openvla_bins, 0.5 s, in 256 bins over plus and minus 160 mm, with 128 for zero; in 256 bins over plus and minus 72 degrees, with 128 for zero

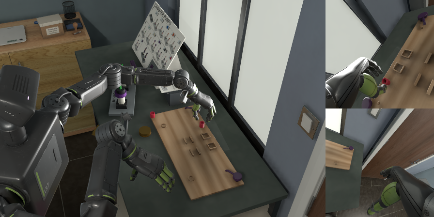R -35 217 1132, 0 76 65, 99 10 -11, 96, tips 15 -12 123, 21 106 124, 4 106 125, -13 107 122, -28 104 102. L 178 44 1670, -1 75 66, -99 -9 10, 32, tips 15 -24 124, 21 -70 125, 4 -71 125, -13 -71 122, -28 -73 109. Base. Camera 1183, 0 -76 -65

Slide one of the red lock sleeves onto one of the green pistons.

128 128 128 128 128 128 255 128 128 128 128 128 128 128 128 128 128 128 128 128 128 128 129 143 141 128 128 128 65 128 125 128 128 131 128 128 131 128 128 132 128 129 132 128 128 128 128
